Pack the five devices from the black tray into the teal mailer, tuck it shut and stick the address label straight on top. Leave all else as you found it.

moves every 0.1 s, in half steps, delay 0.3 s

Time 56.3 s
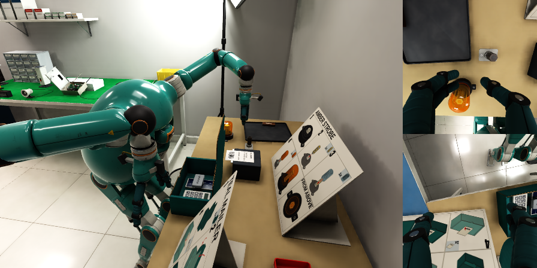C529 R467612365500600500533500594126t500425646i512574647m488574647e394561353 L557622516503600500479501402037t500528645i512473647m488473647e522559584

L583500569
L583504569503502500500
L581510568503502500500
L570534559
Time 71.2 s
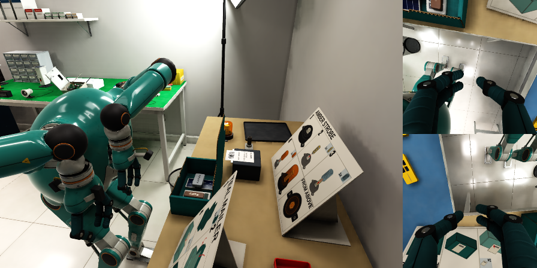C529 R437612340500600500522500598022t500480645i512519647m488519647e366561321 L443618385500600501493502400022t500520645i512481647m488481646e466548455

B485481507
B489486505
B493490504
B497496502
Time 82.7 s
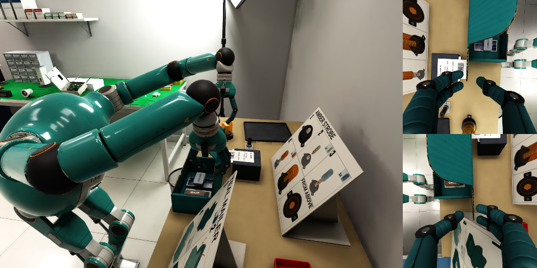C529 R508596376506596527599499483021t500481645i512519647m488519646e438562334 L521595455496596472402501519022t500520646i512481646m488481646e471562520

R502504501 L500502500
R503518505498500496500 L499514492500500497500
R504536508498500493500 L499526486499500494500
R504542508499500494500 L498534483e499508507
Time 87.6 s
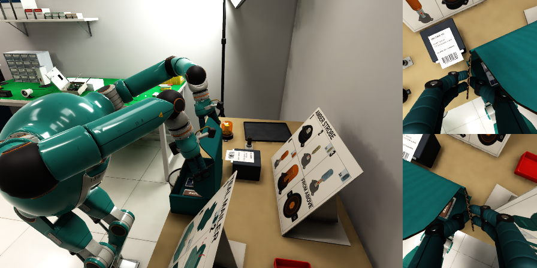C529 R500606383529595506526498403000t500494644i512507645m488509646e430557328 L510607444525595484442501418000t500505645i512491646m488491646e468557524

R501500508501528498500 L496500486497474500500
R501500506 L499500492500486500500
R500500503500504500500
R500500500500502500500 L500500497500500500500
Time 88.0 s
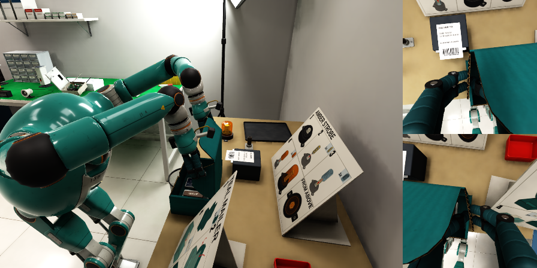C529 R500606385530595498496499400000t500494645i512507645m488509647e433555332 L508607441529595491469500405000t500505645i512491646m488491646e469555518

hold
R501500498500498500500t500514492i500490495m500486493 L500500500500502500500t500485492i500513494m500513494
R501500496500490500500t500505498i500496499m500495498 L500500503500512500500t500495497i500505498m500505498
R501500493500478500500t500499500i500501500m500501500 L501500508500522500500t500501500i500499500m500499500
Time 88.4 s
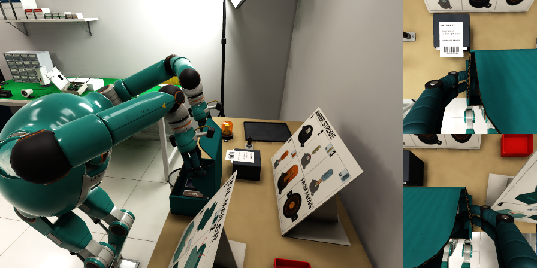C529 R500606386530595496489499401000t500494645i512507646m488509647e434555333 L508607440529595493476500403000t500505645i512491646m488491646e470555516

R499500489500466500500t500498500i500502500m500502500 L503500515500532500500t500502500i500498500m500498500
R500500487500460500500t500497500i500503500m500503500 L503498518502540501500t500503500i500497500m500497500
R501498483498454499500t500496500i500504500m500503500e484506479 L506494521503546500500t500504500i500496500m500496500e490504531
R501494480498450499500t500487500i500513500m500511499 L509490520501550498500t500514500i500488500m500488500
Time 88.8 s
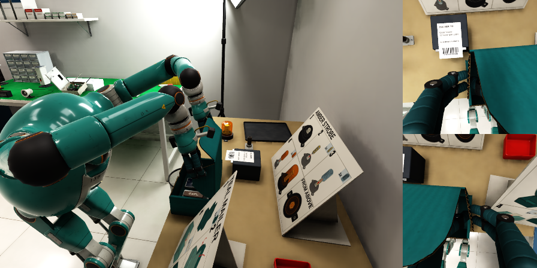C529 R500606385530596498498499400000t500493645i512508646m488510647e433556332 L508607441529595491467501405000t500507645i512490647m488490646e469556518

R499490476499448502500t500486500i500514500m500514499 L511482522502554501500t500515500i500488500m500485499
R500486474499444502500i500510500m500513499 L514478524502556501500i500492500m500487499
R504472473497442500500i500504500m500504500 L515466525503558500500m500496500
R505462471497442500500t500495500i500504500m500502500 L517460524501558498500t500505500i500497500m500499500
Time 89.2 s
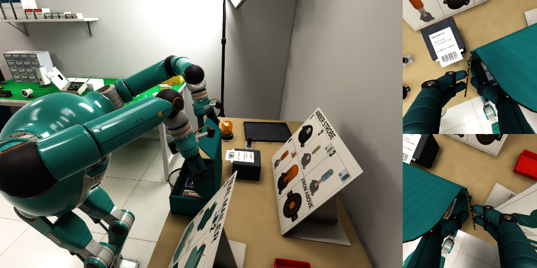C529 R500605382529595508532498405010t500487645i512514646m488516647e429558327 L509605445525595483437502422010t500512645i512485647m488484647e468557525

R508466478495442496500t500494500i500505500m500502500 L516466515502556494500t500506501i500495500m500499501
R513476484495442491500e502502501 L517478508502556488500t500505500
R516486493496444486500e502500501 L517488501501556486500e500502500
R518492497495446483500 L517494498501554483500m500499500
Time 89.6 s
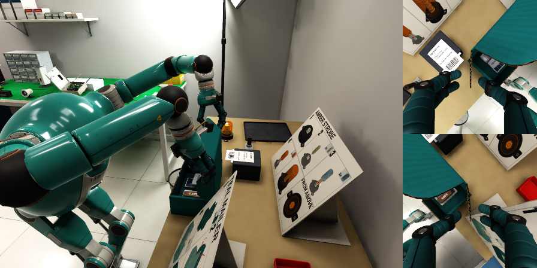C529 R500599376523596518569497427031t500476645i512523646m488526646e428560324 L512598450515596475410503456032t500524645i512477647m488474646e467559528

R518496497494444482500 L518496497501554480500
R518498497492444481500 L518498497499554482500
R517498498494446482500 L518496497499554482500
R517500498495448483500 L517500498499552482500
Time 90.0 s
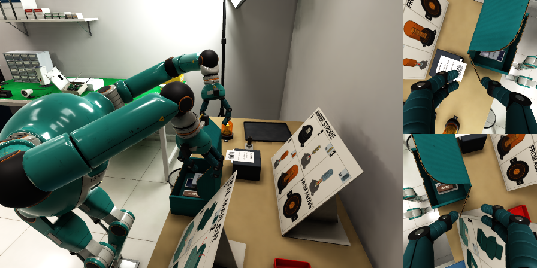C529 R504595374523594524592487462040t500471645i512528646m488528646e428560324 L516595450514594470401513496040t500529645i512472647m488472647e467560528

R514512499496458486500 L513514497499540486500
R508528499498472490500 L510530498499526492500
R506540499499486494500e493514489 L506540499501514496500
R504544498 L503542500
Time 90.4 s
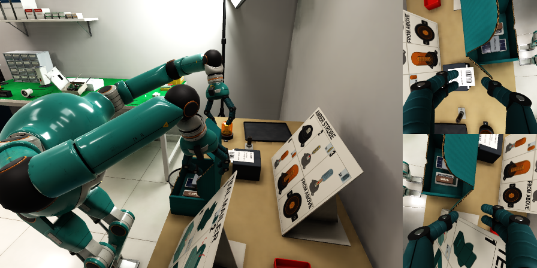C529 R508595374524592530596473507040t500471645i512528646m488528646e430564325 L520595449513592463412528539040t500529645i512472647m488472647e468564528

R500528500 L500528500
R500510500
hold
hold
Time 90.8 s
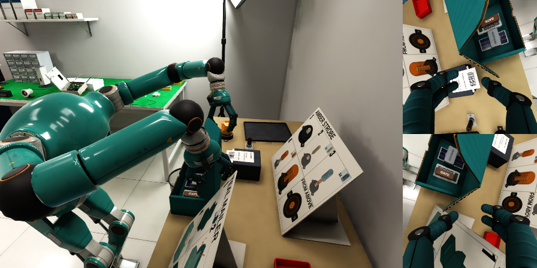C529 R509603373525592532594469516040t500471645i512528646m488528646e430567323 L521602449513592462417531546040t500529645i512472647m488472647e469567529

R489502514506498502500 L486502491493502502500i500499500
R482504529513498503500 L472504480488504506500t500501500m500499500
R484504536513498503500 L471504472489502507500
R489502540510498503500 L479502465492502507500t500500501i500501500m500500499e502500494
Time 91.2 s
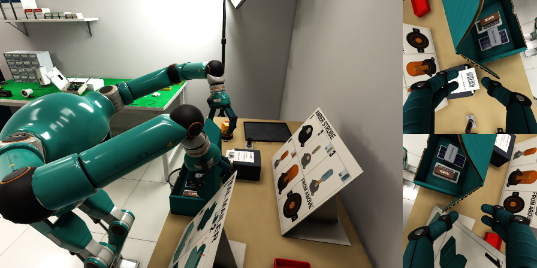C529 R509604374524591532594469516040t500471645i512528646m488528646e430567323 L521603449512591461417531546040t500529645i512472647m488472647e469567530

R497500539 L486502463t500499500m500501500
R501500537501500498500 L490502464497502500500t500499500i500501500
R490504531501498493500t500505500i500496500m500497500 L483504476495502493500t500496499i500503499m500503500
R477510522502496488500t500510498i500492499m500493499 L469510490494504488500t500492498i500506499m500505499
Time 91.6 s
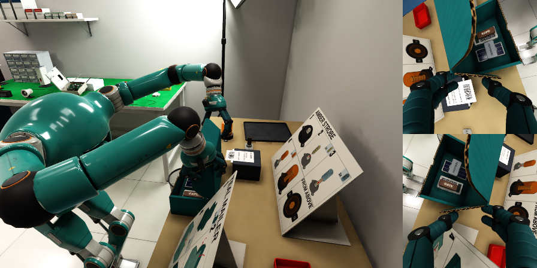C529 R506605382522589540594470515041t500470645i512528646m488528646e430569322 L515604442507589455416530546042t500530646i512472647m488472646e469569530

R465516515503496487500t500516496i500487497m500489497 L459516500494504488500t500489497i500508498m500507498
R458522510503496490500t500513496i500489497m500492498 L456522503495502493500t500491498m500505499
R459528506t500508498i500492498 L459528506t500494499i500506499
R462534505499500502500t500502500i500495500m500499501 L462534505t500497500
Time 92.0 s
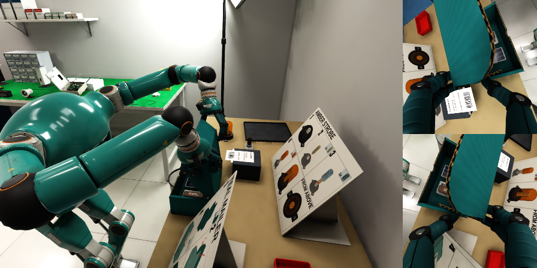C529 R503606388526587541592465517034t500474645i512527646m488524646e429570322 L510606438512587452419536547037t500528645i512473646m488475646e469569531

R468538505500504503500t500499501i500499501m500501501e483500489 L468538505500498503500t500500501i500502500m500498500
R473540504500504503500t500498500i500502500m500502500 L471540505500496503500t500504501i500498501m500494501e491502514
R476538504500502503500t500497500i500503500m500503500 L475538505502496504500t500508501i500494501m500491501e495500506
R482528501499502507500t500500499i500501500m500500499 L485526506505500509500t500506500i500496500m500494501
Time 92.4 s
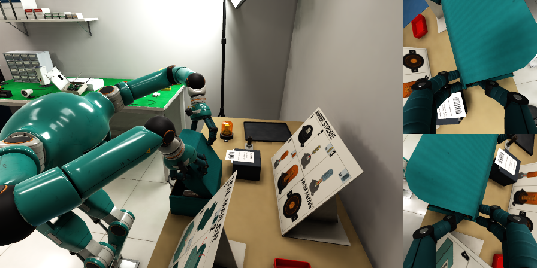C529 R494612389528586542591462517023t500480643i512523645m488519645e423572316 L502612440513586451420539546029t500524645i512475646m488479645e466571537

R488514496496498520500t500499500i500501500m500501500 L492512507512504520500t500514500i500488500m500487501
R498490493493494531500t500494500i500506500m500504500 L499488507517504527500t500513500i500488500m500487500
R499482494493494538500t500484502i500514501m500513501 L502480507519504531500t500512500i500492500
R498478496493496538500t500489502i500507501m500508501 L503478505518504532500m500497500
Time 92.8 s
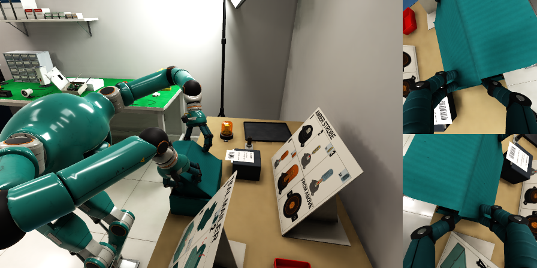C529 R489619389523588541594469516030t500477643i512525646m488524645e421572315 L497618441506589455417530547045t500532645i512469646m488469647e465572538

R500476497495498537500t500487501i500511501m500516501 L500476503515502535500t500507500i500493500m500493500
R500476500498500537500t500487500i500512500m500520500 L500474500514498534500t500504500m500495500
R499478502498502537500t500489500i500512500m500515500 L500476500514498534500i500494500
R499476502498502537500m500505500 L498476499514498534500m500498500
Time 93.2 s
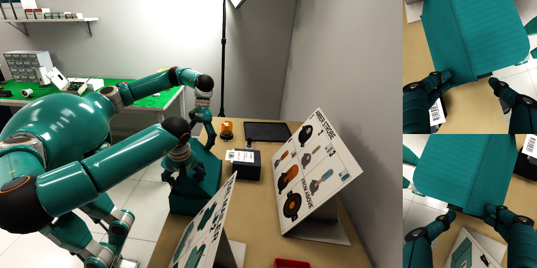C529 R488615388499593538598493520051t500465645i512535647m488533646e429571321 L497614443486593465414506551066t500543645i512461646m488460647e469571530

R500476500498502537500i500502500m500498500 L498478499514496534500
R499476502498504537500 L498478499512496536500e514496447
R497476503498504537500 L498476499512496536500
R497478503500506536500t500498500i500501500m500501500 L495478496510492532500t500502500i500498500m500501500
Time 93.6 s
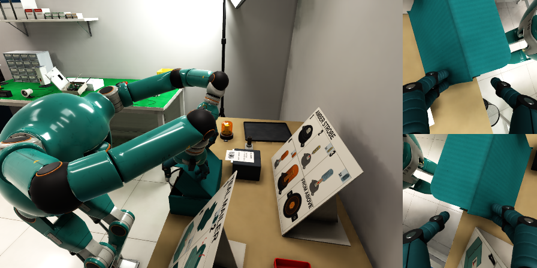C529 R487609388470588537595525518076t500454645i512546647m488547646e440570333 L496608443459588475416475548075t500547645i512455646m488454647e475570516

R496488512500518526500m500501500 L492488488508480522500m500501500
R495488522498530512500 L488490480504470511500t500501500i500499500m500501500
R494492526499536504500 L485492477502464504500
R493496528498536499500 L485498477501464498500
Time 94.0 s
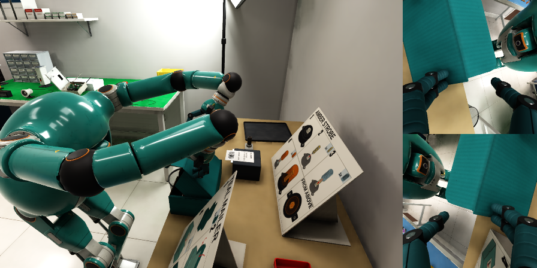C529 R486604389452579539588546514076t500453645i512546647m488547646e445570341 L495604442442579478422454541077t500547645i512454647m488452646e476570508

R493504518497526485500 L487506484499476486500m500502500
R494512511494512472500 L491514492497488472500e484484546
R495518506492504468500e466486465 L493518497498496465500m500503500e483478540
R496520502492500465500t500501500m500499500 L496520499498500465500
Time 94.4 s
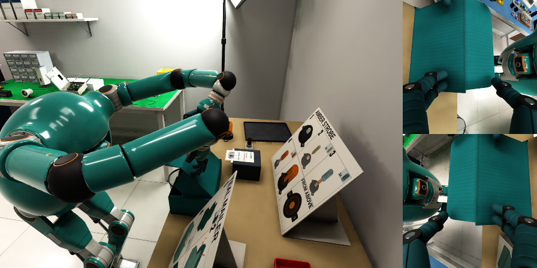C529 R486603395463579549588547491078t500452645i512547647m488547646e442569336 L492603437449579466414453520078t500548645i512453646m488451646e475570513

R501522498492500462500t500505500i500497500m500496500 L500524500496502463500t500496500i500503500m500503500
R506524499492500465500t500509500i500494500m500493500 L506528499496502463500t500494500i500505500m500505500
R511526499494500469500t500502500i500497500m500496500 L511528499497500469500t500492500i500506500
R514524499496500473500t500503500i500496500m500495500 L517526498496500476500t500493500
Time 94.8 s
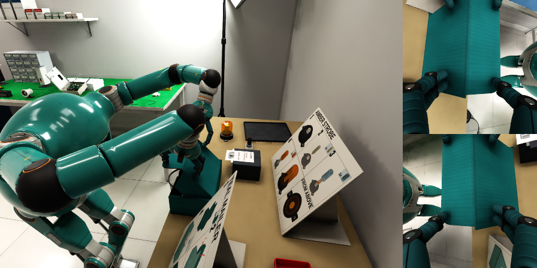C529 R485608396485588545596523486077t500452645i512547647m488547646e435567328 L491607436472588463404477518077t500548645i512453646m488453646e472566522

R518524497496500479500t500504500i500496500m500495500 L518524497496500479500t500493500i500504500m500503500
R518526497498500483500t500506500i500495500m500495500 L518524497497500482500t500493500i500503500m500503501
R511526499498500483500t500506500i500495500m500495500 L513528500497500482500t500493500i500504500m500504500
R504528498496500479500t500506500i500495500m500495500 L504528501496500479500t500493500i500504500m500505500
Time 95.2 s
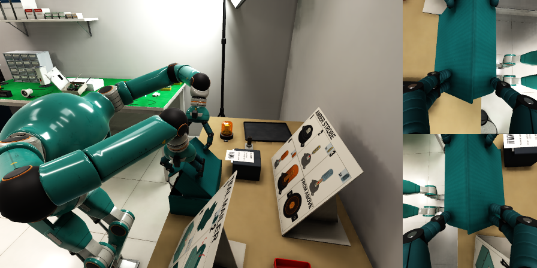C529 R488613395506591540599500485067t500457645i512542647m488541646e430567323 L494612436492591460402499519070t500545645i512459646m488457646e469566528

R494530501497500475500t500498500i500501500m500502500e474498479 L493528502495502475500t500499500i500499500m500501500
R490524500499500476500e472500477 L490524502495502478500i500498500
Rt500496500m500504500e486502489 L494512501496500489500t500502500i500498500
R500504500m500503501
